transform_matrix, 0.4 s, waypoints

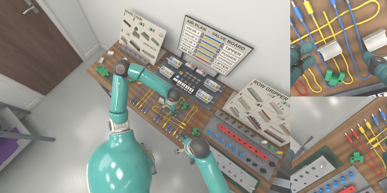R 373 10 1087, 0 0 -100, 0 100 0, 126, tips 0 -75 146, 12 74 147, -12 74 147. L 382 275 982, -1 -1 -100, -18 98 -1, 68, tips 0 43 145, 12 -42 147, -12 -42 146. Base. Camera 201 50 1905, 5 36 -93, 96 -28 -6
right matrix: -1.000 0.002 0.000 0.373 0.002 1.000 0.001 0.010 0.000 0.001 -1.000 1.087; gripper: 0.126; thumb: 0.000 -0.075 0.146; index: 0.012 0.074 0.147; middle: -0.012 0.074 0.147
left matrix: -0.984 -0.176 -0.010 0.382 -0.176 0.984 -0.008 0.275 0.011 -0.006 -1.000 0.982; gripper: 0.068; thumb: 0.000 0.043 0.145; index: 0.012 -0.042 0.147; middle: -0.012 -0.042 0.146
base: 0.000 0.000 0.000

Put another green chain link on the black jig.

right matrix: -1.000 0.002 0.000 0.372 0.002 1.000 0.001 0.011 0.000 0.001 -1.000 1.088
left matrix: -0.984 -0.176 -0.009 0.382 -0.176 0.984 -0.009 0.276 0.011 -0.007 -1.000 0.982; index: 0.012 -0.043 0.147
base: 0.051 -0.063 -0.044
